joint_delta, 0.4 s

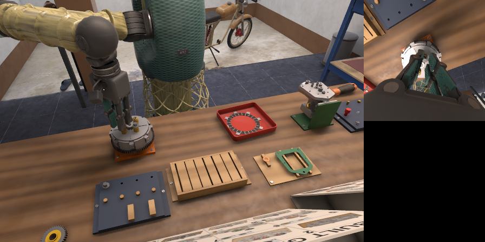R joints 123 55 68 98 -71 -93 -94, 742 -344 121, 0 0 -100, -72 -69 0, 15. Torso joints 457. Base. Camera 1266 -307 529, -73 19 -65, 29 96 -4

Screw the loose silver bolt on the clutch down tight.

R480505519504488496227500 B500500500
